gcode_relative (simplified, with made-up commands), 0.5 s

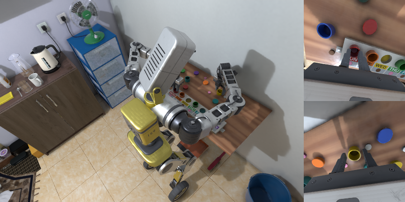R 538 -30 32, 0 0 -100, -12 -99 0, 50. L 334 194 47, 0 0 -100, 11 -99 0, 23. Base. Camera -236 -494 1047, 29 56 -78, 78 -61 -15

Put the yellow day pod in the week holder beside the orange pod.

T1 G91 G1 X-0.5 Y0.5 Z-2.9 A0.0 B0.0 C0.0 S34.0
T2 G91 G1 X0.0 Y0.0 Z0.0 A0.0 B0.0 C0.0 S32.9
